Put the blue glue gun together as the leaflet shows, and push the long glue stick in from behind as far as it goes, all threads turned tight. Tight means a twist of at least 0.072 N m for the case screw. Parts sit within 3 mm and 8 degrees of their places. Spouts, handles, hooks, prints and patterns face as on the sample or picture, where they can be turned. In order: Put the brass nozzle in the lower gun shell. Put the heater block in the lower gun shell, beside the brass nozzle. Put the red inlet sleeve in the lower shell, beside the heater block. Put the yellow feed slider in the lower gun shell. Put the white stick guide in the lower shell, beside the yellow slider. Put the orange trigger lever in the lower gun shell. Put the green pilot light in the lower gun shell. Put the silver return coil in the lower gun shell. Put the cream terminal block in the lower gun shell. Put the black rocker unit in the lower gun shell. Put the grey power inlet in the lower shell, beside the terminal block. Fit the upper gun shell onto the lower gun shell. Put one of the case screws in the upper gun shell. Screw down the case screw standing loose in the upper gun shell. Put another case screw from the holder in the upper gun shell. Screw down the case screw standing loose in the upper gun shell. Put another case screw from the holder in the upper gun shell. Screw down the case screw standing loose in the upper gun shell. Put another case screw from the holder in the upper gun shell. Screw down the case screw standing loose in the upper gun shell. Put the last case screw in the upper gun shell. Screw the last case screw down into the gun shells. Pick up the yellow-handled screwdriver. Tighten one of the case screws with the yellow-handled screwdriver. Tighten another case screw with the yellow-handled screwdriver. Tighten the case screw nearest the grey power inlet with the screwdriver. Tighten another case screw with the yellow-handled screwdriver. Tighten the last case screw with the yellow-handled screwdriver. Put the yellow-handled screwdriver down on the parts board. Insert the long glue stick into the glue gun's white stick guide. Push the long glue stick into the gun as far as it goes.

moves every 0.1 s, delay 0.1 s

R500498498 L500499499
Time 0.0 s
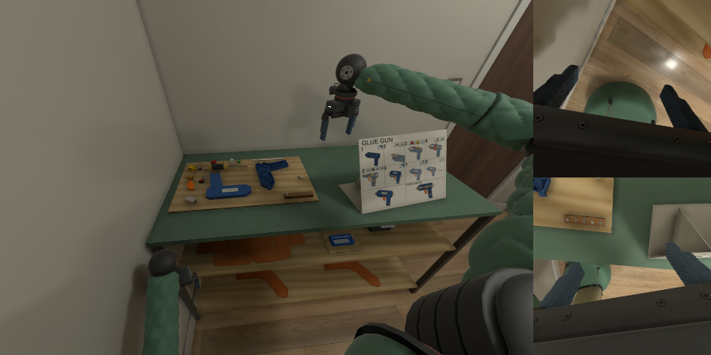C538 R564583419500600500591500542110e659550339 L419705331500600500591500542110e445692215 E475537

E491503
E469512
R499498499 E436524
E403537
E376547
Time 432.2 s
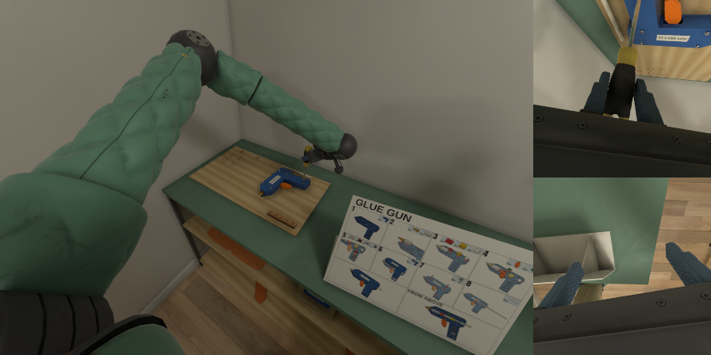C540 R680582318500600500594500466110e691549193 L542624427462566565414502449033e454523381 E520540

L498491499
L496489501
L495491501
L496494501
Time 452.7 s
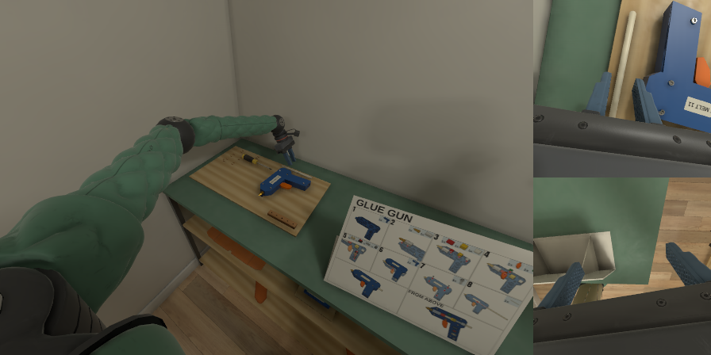C541 R681582317500600500594500466110e689528190 L533657459541587472443500418030e428575383 E520540

L499519500
L499516499
L499510498
L499504499e516506500
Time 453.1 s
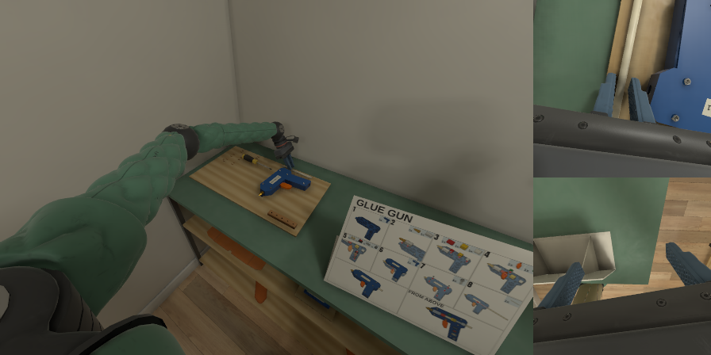C541 R681582317500600500594500466110e689528190 L533665459541587472443500418019e430580382 E520540

Le514503500
hold
hold
L499498499500500500481
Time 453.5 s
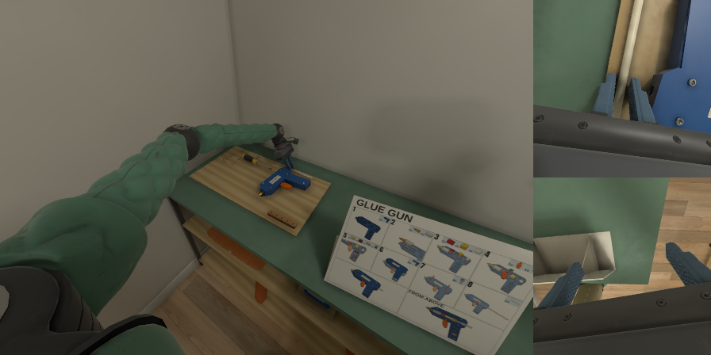C541 R681582317500600500594500466110e689528190 L533667459541587472443500418019e431580382 E520540

hold
hold
hold
hold
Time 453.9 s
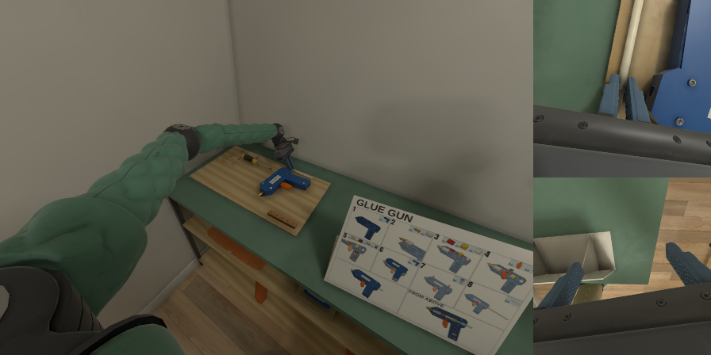C541 R681582317500600500594500466110e689528190 L533667459541587472443500418010e431580382 E520540

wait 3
R489502504 L499488499
R479506511500501500500e501491524 L498477499
R469509517500502500500e502494532 L494467500500501499500
R462513522500502500500e501490539 L488464500
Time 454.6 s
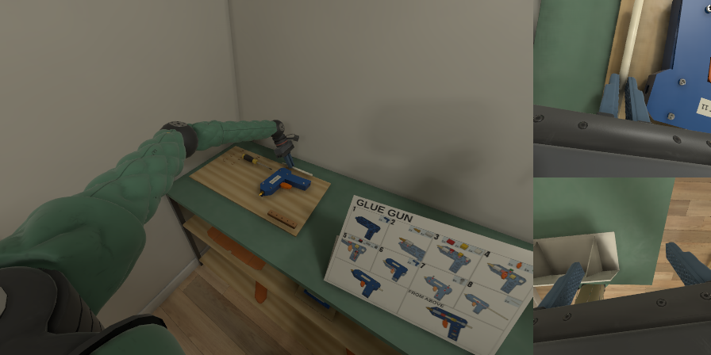C541 R675584320500600500594500465110e689527192 L532661459541587472443500418010e429578383 E520540

R458515524500502500500 L473473503500503500500
R457514525500503500497e499489545 L458487505500506500500e491497499
R456515525501503500500e500497546 L448497506499507500500e488502498
R456516526501502500496e499502548 L447498506500508500500e489504498
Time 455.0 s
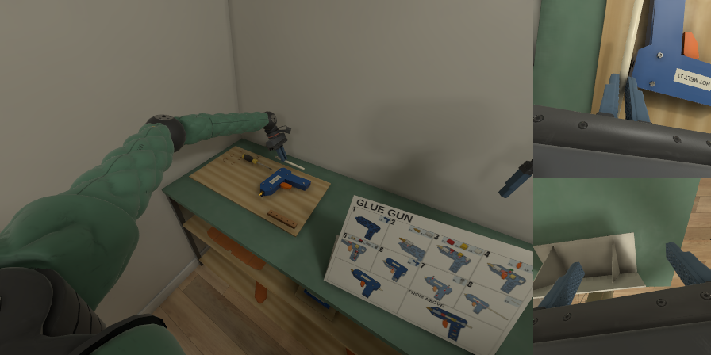C541 R658591331500600499592500462110e689523206 L520652461539587469438500421010e421573382 E520540

R456516526500502500500e499506550 L446500506500508500500e489505497
R455516526500503500500e496504553 L446499506500508500500e491505497
R456516525e493497553 L447499506500507500500e492505498
R456515525501502500500e489492553 L447500506500507500500e495505498
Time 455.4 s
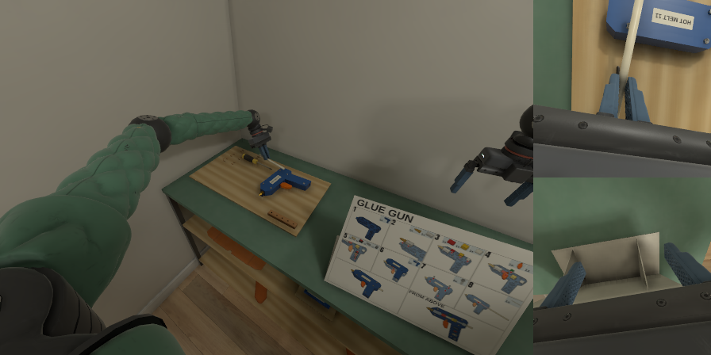C541 R640598342501600499591499458106e689525224 L497652463536587465430500429010e411572379 E520540

R456515525501503500497e487492554 L447500506500507500500e497505499
R456515525500503501500e485494555 L447500506500507500500e499506499
R456516526500502501500e482496557 L446499506500508500500e501506499
R456516526500502500500e480498557 L447500506500507501500e503506500
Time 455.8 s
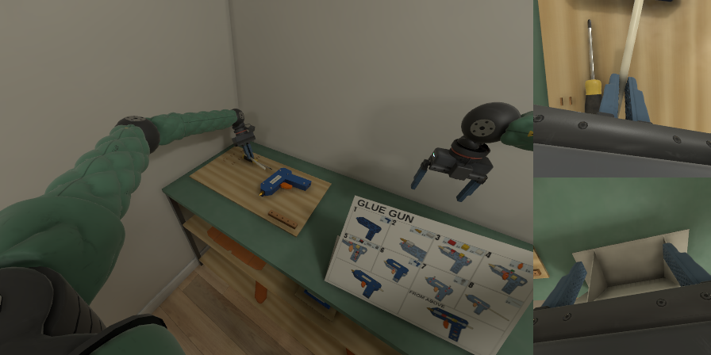C541 R621606353500600499589500455103e684521244 L475653466532586461423500437010e403572377 E520540

R458515525501503500500e479501555 L459500504500506501500e507506501
R457515526501503500500e477502554 L470498502500504500500
R457516525501502500497e475504554 L484498500500502500500
R458516525500502500500e473507553
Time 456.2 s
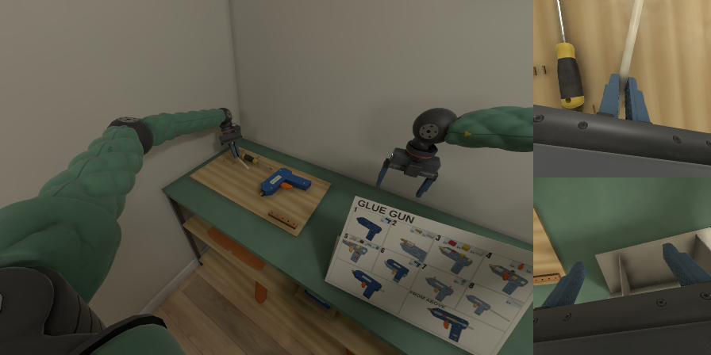C541 R603613365501600500587499452103e676519264 L459653468529586459418500443010e399572375 E520540

R459515525500503500500e471509552
R457517525e469510551
R457516525501502501500e467510549
R458516525501503501500
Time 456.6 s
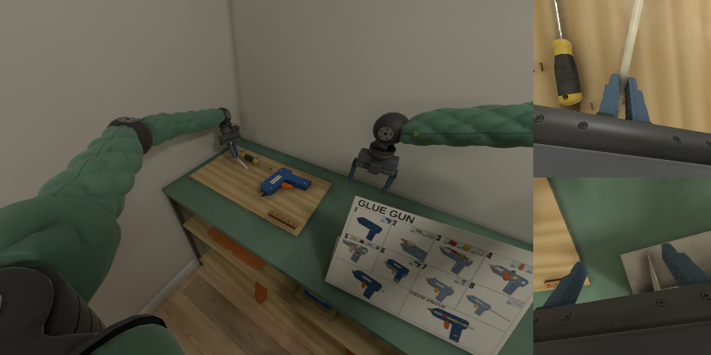C541 R584621376501600499586499449100e665521284 L459654468529586459418500443010e399572375 E520540

R457516526501503500500
R457516526501502500497
R457516526501502500500e461516543
R458516525500503500500e459516541
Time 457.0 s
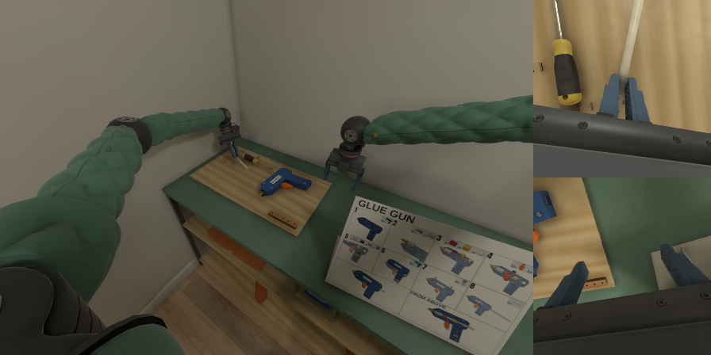C541 R566628387500600500584499445097e651525301 L459654468529586459418500443010e399572375 E520540

R458515525500503500500e458519539
R458515525501502500500e459522536
R457516525501502501500e457524535
R457515525501503501497e455524533
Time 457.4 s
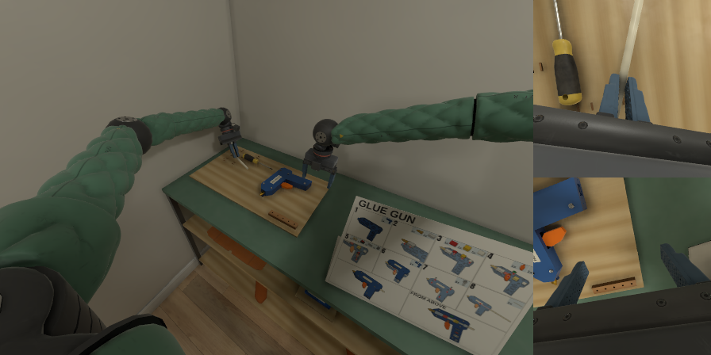C541 R548636399501600499582499442097e635530316 L459654468529586459418500443010e399572374 E520540

R457516525501503500500e452526532
R457515525501502500500e452526529
R458516525501502500500e451528527
R459515525501503500500e449529525
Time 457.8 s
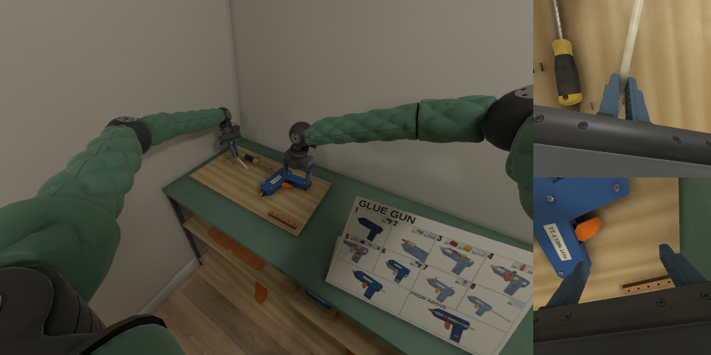C541 R529643410500600499579499439094e617537328 L459654467529586459418500443010e399571374 E520540

R458516525e447532523
R460515524501502500497e447531520
R467512520501502500497e454528515
R475509514501502500500e462524511
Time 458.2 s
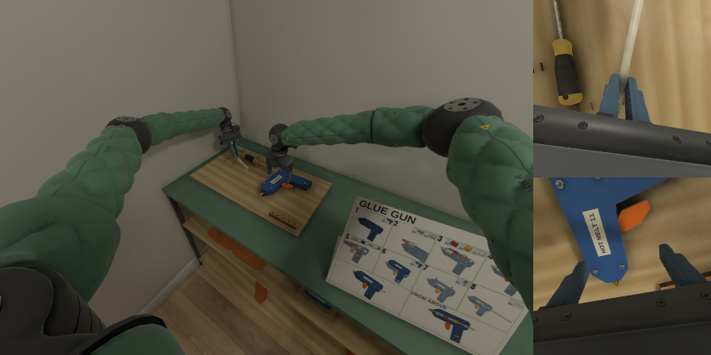C541 R512650421501600499577499436092e598546336 L460654467529586459418500443010e399571374 E520540

R486507508
R495505502
R500503499
hold
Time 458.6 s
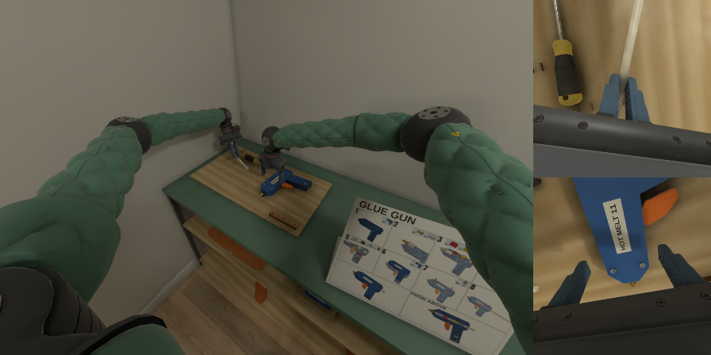C541 R506654424501600500576499435091e590551339 L460654467529586459418500443010e399571374 E520540

hold
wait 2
R501497498
hold
R501497498
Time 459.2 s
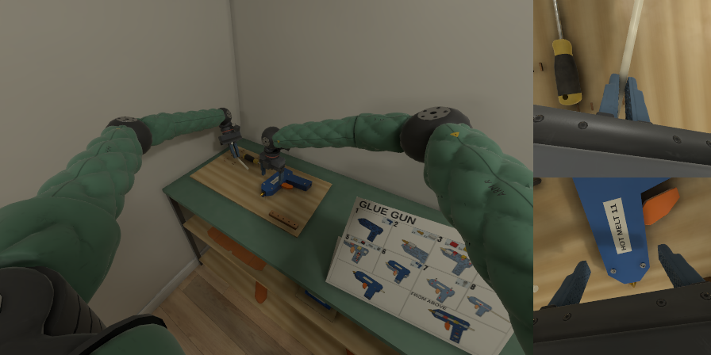C541 R506654424501600500576500435091e589551339 L460654467529586459418500443010e399571374 E520540

hold
hold
R502506499500500501491
R503515500
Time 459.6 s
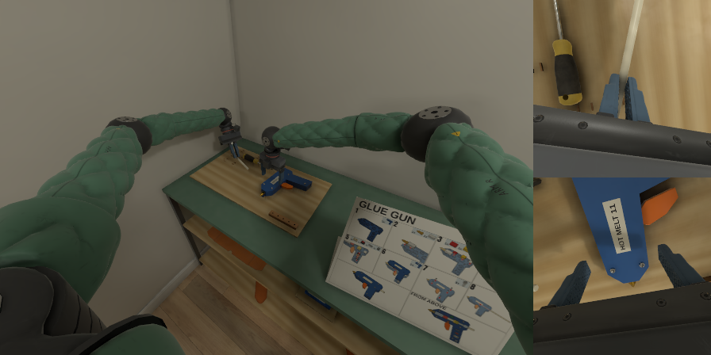C541 R506654424500600500576500435091e590551339 L460654467529586459418500443010e399571374 E520540

R503521500500500500500
R501521499
R500518498
R500512498
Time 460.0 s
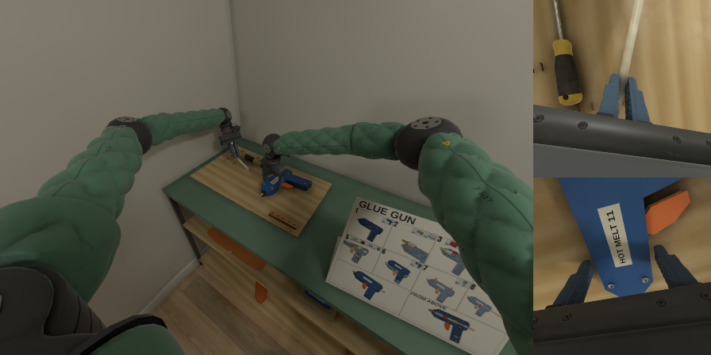C541 R507664424500600500576500435082e589557339 L460654467529586459418500443010e399571374 E520540

R501505498
hold
R501498499
hold
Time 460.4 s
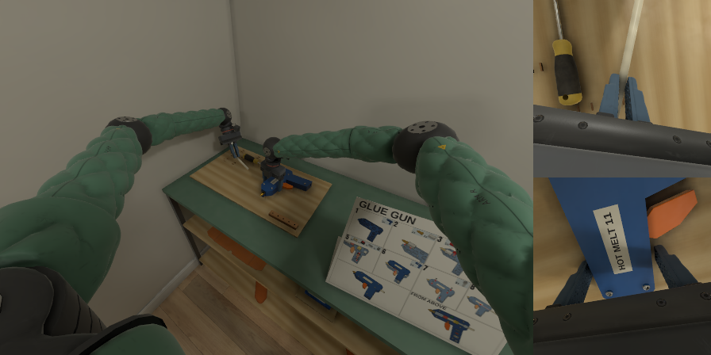C541 R507666424500600500576500435082e588559339 L460654467529586459418500443010e399571374 E520540

R500498499500500500473
hold
hold
hold
hold
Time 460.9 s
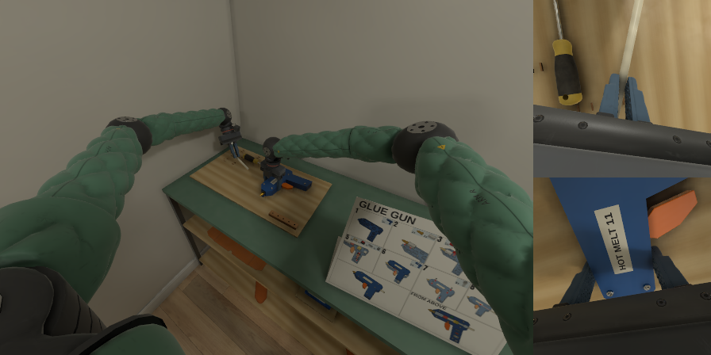C541 R507666424500600500576500435070e588559339 L460654467529586459418500443010e399571374 E520540

hold
R500495498500498500500
R499492497500495500500
R498492495500489500500
R497495493500484500500
R496496492500482500500
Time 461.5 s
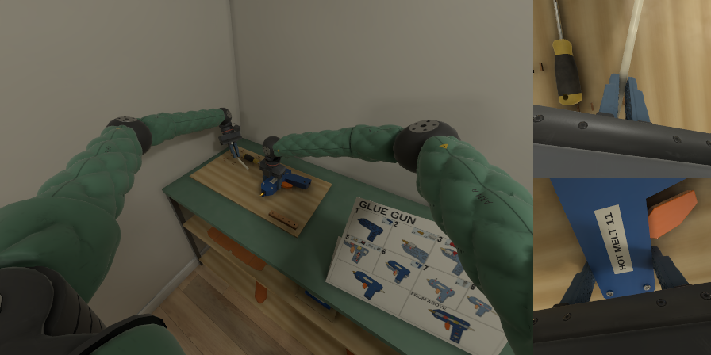C541 R506665423500600499582500442070e589558339 L460654467529586459418500443010e399571374 E520540

R496497492501481499500
R496497492501481499500
R496497492500482499500e490508502
R496497493500482500500e492508501
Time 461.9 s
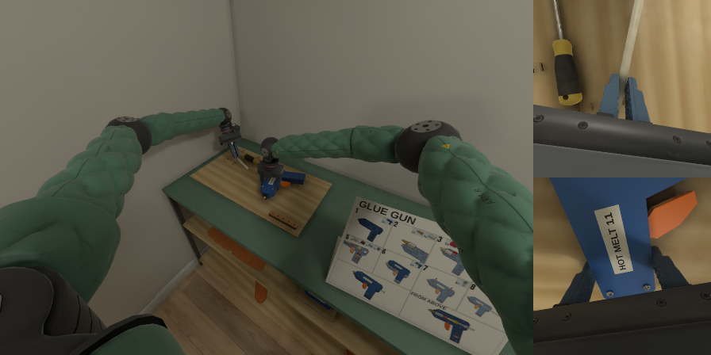C541 R504665420500600500594500467070e589558339 L460654467529586459418500443010e399571374 E520540

R496497493500481500500e491510502
R497497493500481500500e493510501
R496498492500482499500e492511501
R496497492501482499500e493510501
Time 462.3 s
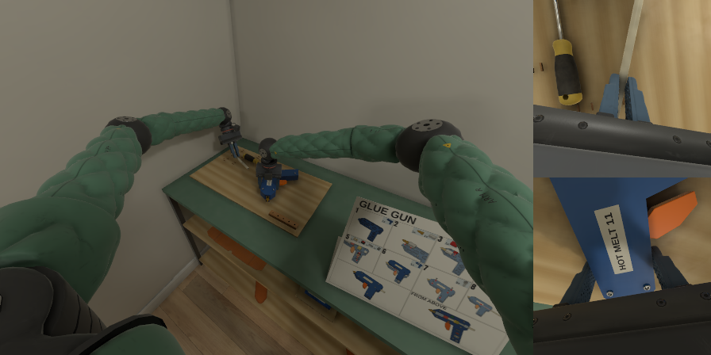C541 R502664418500600499600500495070e590558339 L460654467529586459418500443010e399571374 E520540

R496497492501481500500e492508502
R497497493500481500500
R496498492500482500500
R496497492501482500500
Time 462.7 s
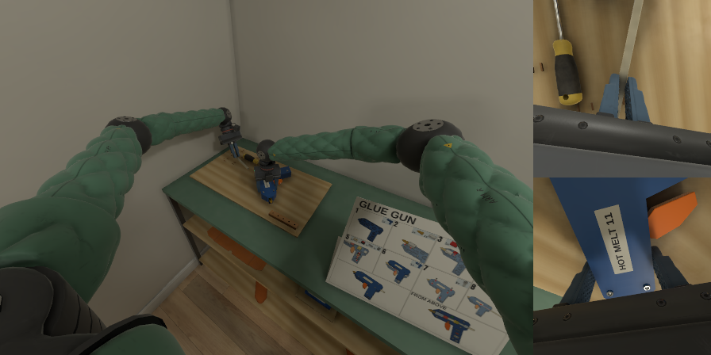C541 R501664415500600500597500523070e590558339 L460654467529586459418500443010e399571374 E520540

R496497492501481500500
R497497493500482500500
R497498494500483500500
R498502496501490500500
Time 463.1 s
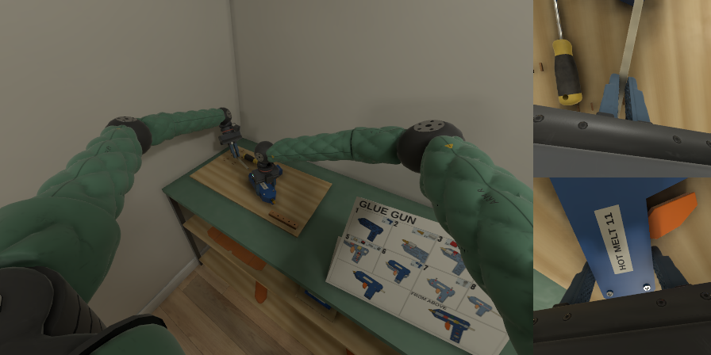C541 R499664412500600500587500548070e590558339 L460654467529586459418500443010e399571374 E520540

R499504497501497500500
R500502498500499500500
hold
hold
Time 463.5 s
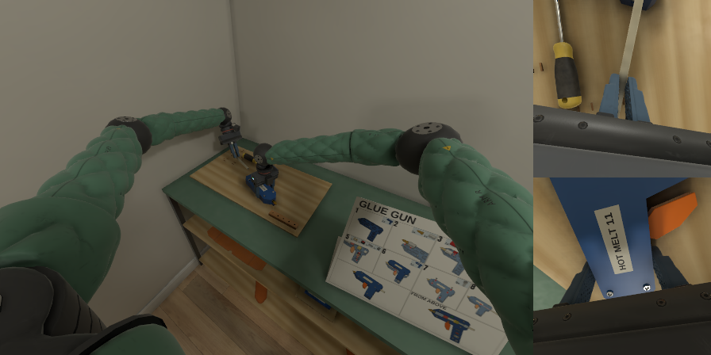C541 R498666412500600500583500556070e590560339 L460654467529586459418500443010e399571374 E520540

L501506497
L502514497
L502519497
L503519496
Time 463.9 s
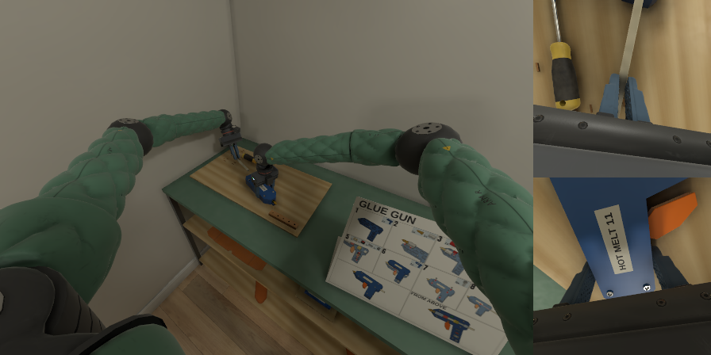C541 R498666412500600500582500557070e590560339 L460657467529586459418500443010e400573374 E520540

L503514494501501501500
L503507494
L502500496
hold
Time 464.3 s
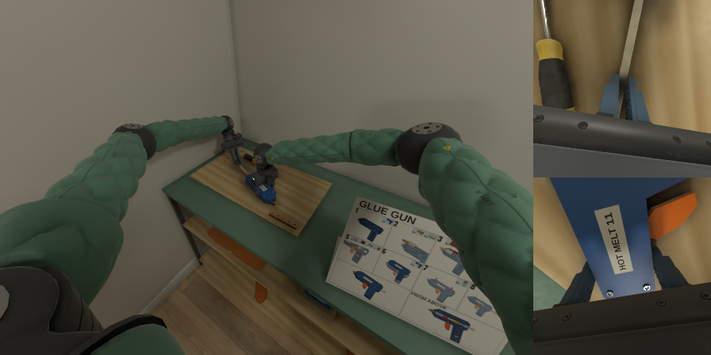C541 R498666412500600500582500557070e590559339 L461664466528587459417500444010e401577374 E520540

hold
hold
L502498496
L503498494
L503498493
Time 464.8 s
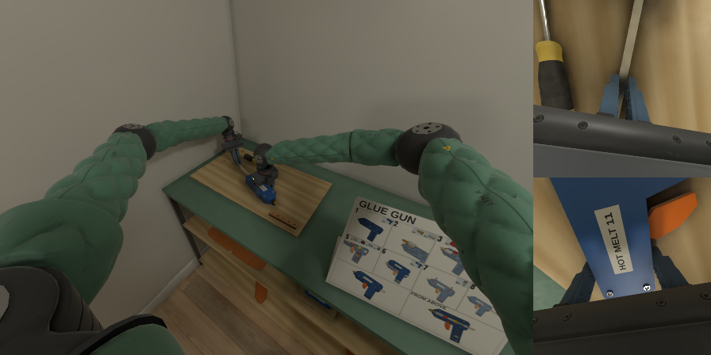C541 R498666412500600500582500557070e590560339 L462664465528587459417500444010e401577374 E520540

L504497494
L504497494
L504497494
L504498493e514505505
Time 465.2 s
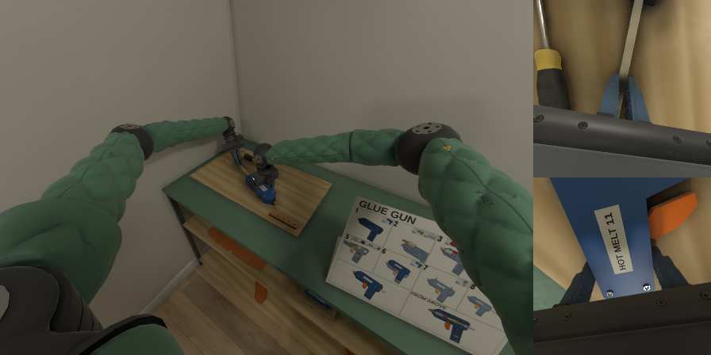C541 R498666412500600500582500557070e590560339 L463664463528587459417500443010e399576373 E520540

L503498494e514505504
Le515507504
hold
hold
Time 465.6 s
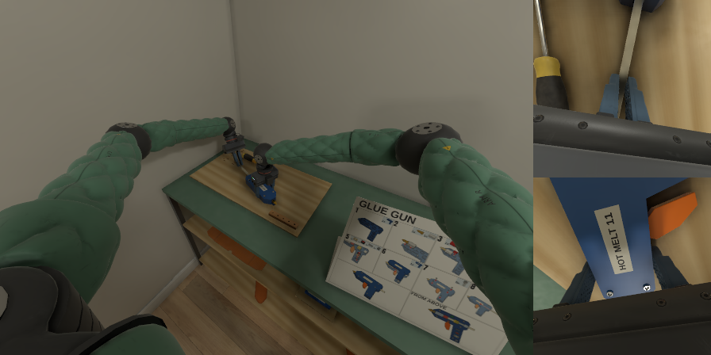C541 R498666412500600500582500557070e590559339 L464664462528587459417500443010e398575373 E520540

L501498498
L502498496
L506498491
L508498486
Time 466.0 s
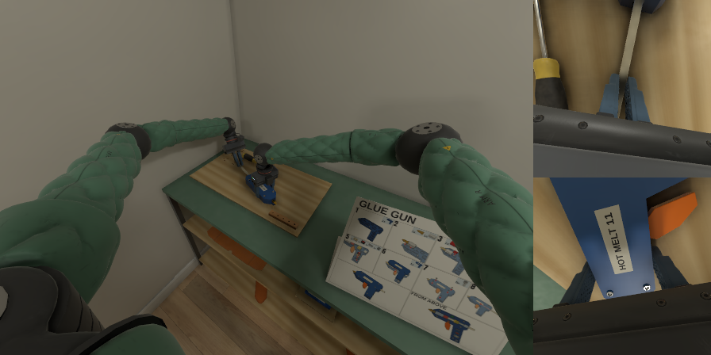C541 R498666412500600500582500557070e590559339 L465664461528587459418500443010e397575373 E520540

L509497484
L510497484
L511498484e507504502
L511498484e506503501
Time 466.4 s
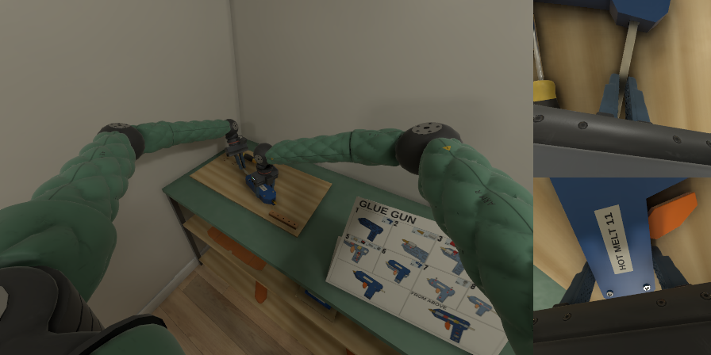C541 R498666412500600500582500557070e590560339 L469664455528587459417500443010e394575372 E520540

L511497484e507504503
L511497484
L511497484
L510497484
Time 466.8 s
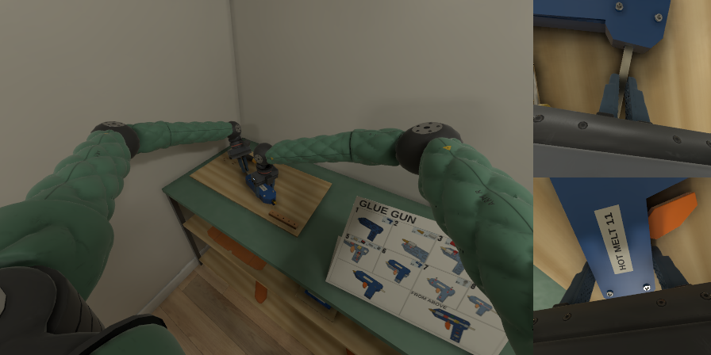C541 R498666412500600500582500557070e590559339 L473664448528587459417500444010e391573371 E520540

L510498484
L508498487
hold
hold
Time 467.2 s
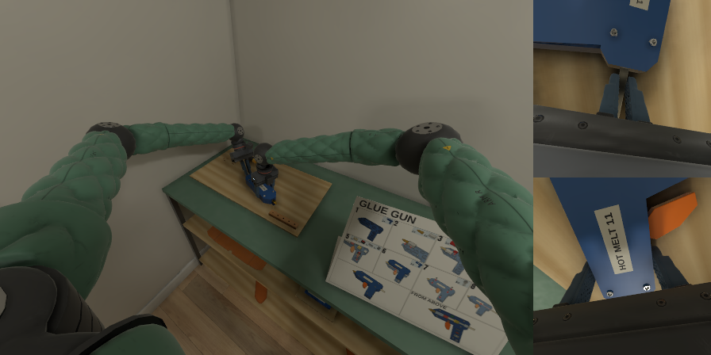C541 R498666412500600500582500557070e590559339 L477664443528587459417500444010e388573369 E520540

hold
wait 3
L502497498
L502497497
hold
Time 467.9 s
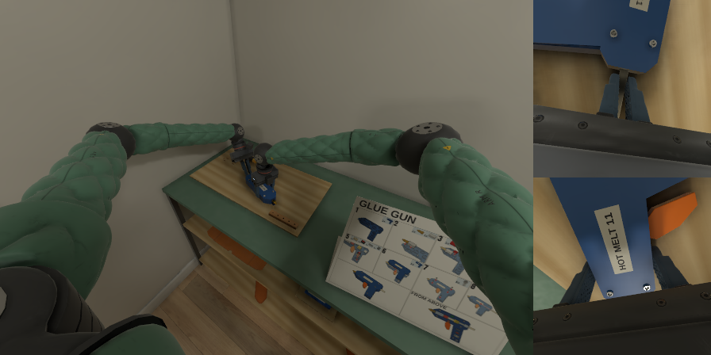C541 R498666412500600500582500557070e590559339 L477664443528587459418500443010e388573369 E520540

hold
L501498499500500500510
L501498499500500500509
hold
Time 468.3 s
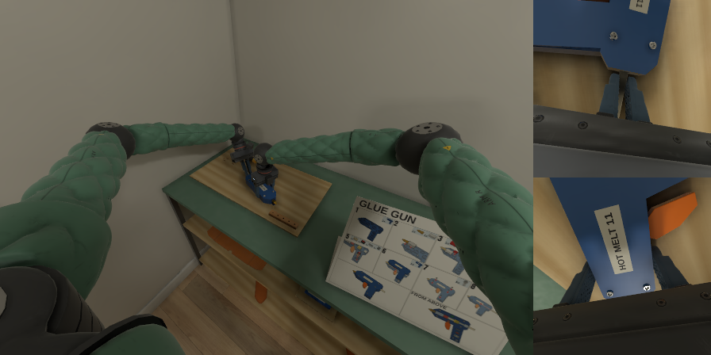C541 R498666412500600500582500557070e590559339 L477664443528587459417500443011e388573369 E520540

hold
hold
hold
R501500498 L496500505504500502500
R501502498 L491502512507500505500
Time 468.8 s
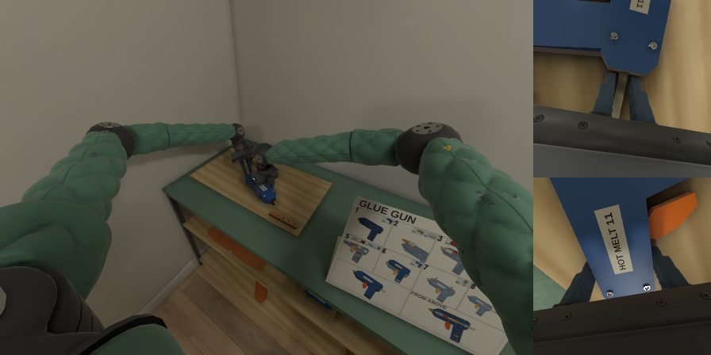C541 R498666412500600500582500557070e590559339 L477664443528587459417500444019e388573369 E520540

R501503498 L489503516510500507500e512497506
R500505498500500500500 L489503518511500507500e512496506
L489503517511500507500e511498505
L490503514509500506500e511501505
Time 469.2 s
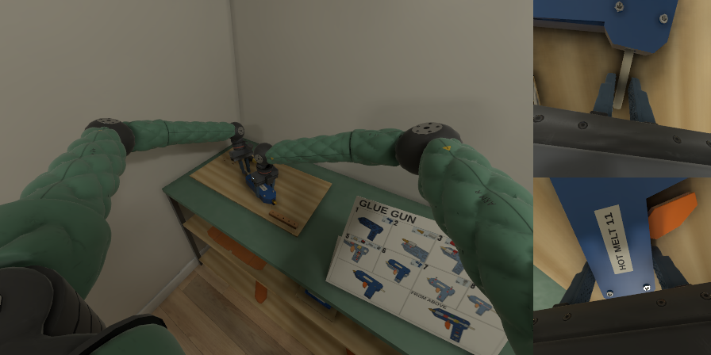C541 R498665412500600500582500557070e590560340 L473665450520593471417500444019e389570370 E520540

L494501507505500504500
hold
hold
hold
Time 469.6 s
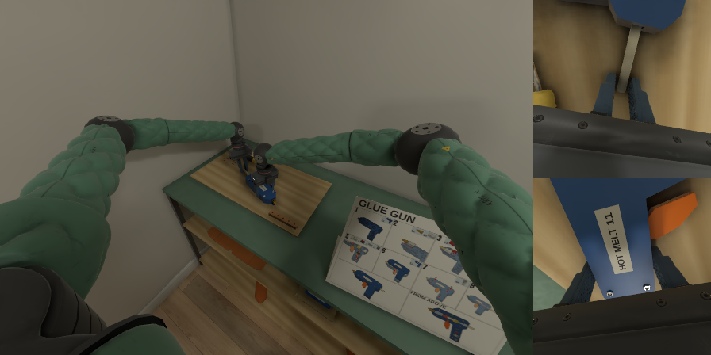C541 R498666412500600500582500557070e590560340 L470667454515597478417500444019e389569371 E520540

L500499499500500500481
hold
hold
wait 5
L503497495
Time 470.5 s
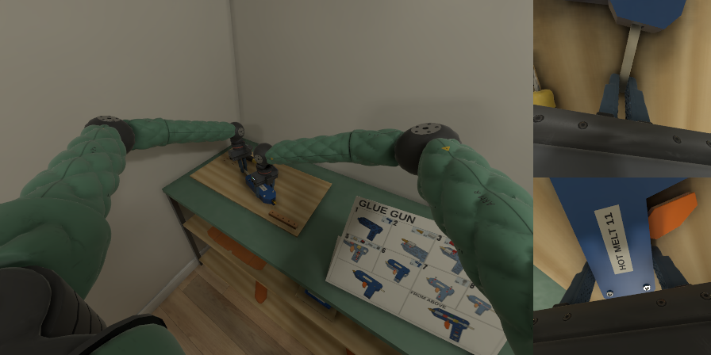C541 R498666412500600500582500557070e590560340 L470667454515596478417500444010e389569371 E520540

L506496491501500500500
L506496491
L504496493501500501500
L503496495
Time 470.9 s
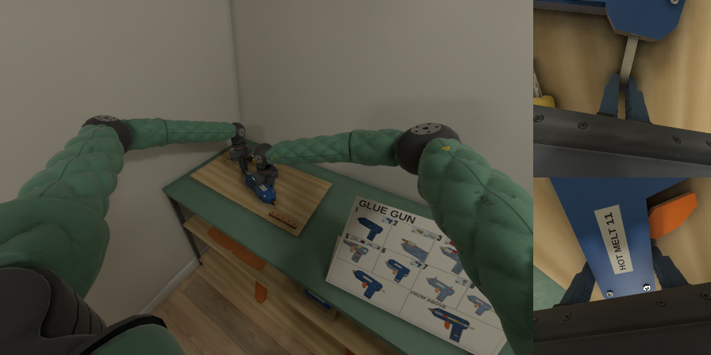C541 R498666412500600500582500557070e590560340 L472666452515597479417500444010e387569370 E520540

L504495494
L506495492
L507495491
R500505499
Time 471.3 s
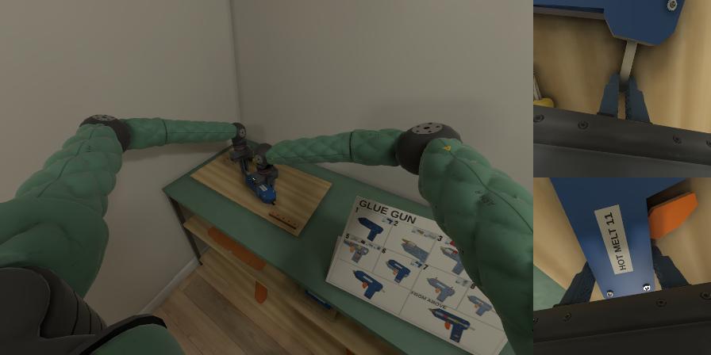C541 R498666412500600500582500557070e590560339 L472666450514597480418500443010e387568370 E520540

hold
L504496496
hold
hold
L504495495500500500500
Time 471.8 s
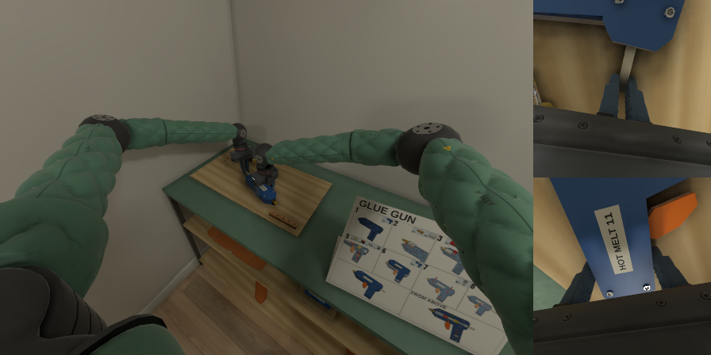C541 R498666412500600500582500557070e590560339 L473666449513597480418500443010e387568370 E520540

L506495493
L507496491
L507496491
L507496491
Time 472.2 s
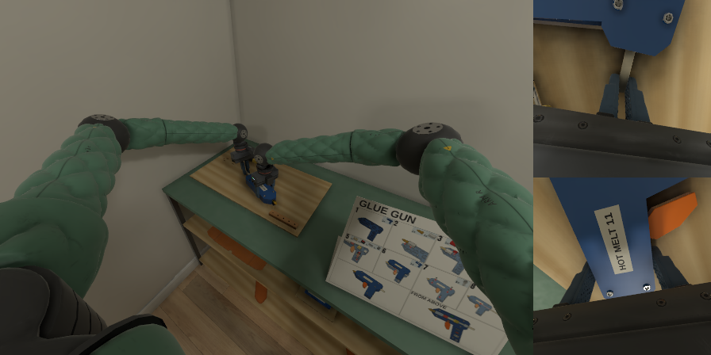C541 R498666412500600500582500557070e590560339 L474666448513597481418500443010e386568369 E520540

L507495491
L508495491
L508496491
L507496491
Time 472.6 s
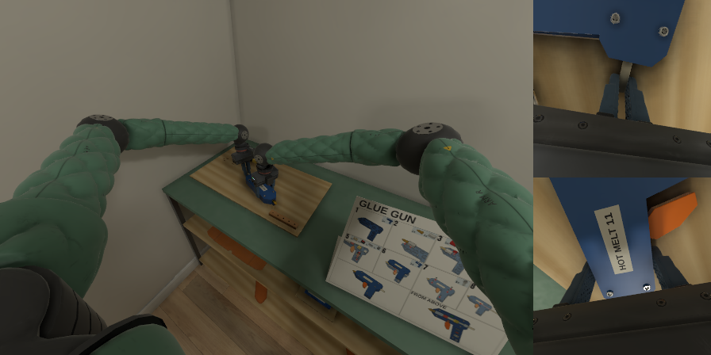C541 R498666412500600500582500557070e590560339 L475666445513597481418500443010e386568369 E520540

L507496491e509501504
L507495490
L508495490
hold
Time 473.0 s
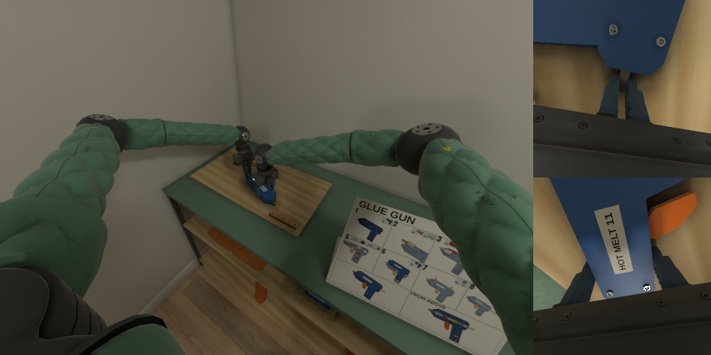C541 R498666412500600500582500557070e590560339 L477667443513597481418500443010e386567369 E520540

hold
hold
R498503502 L505496495
R499502501 L504497497
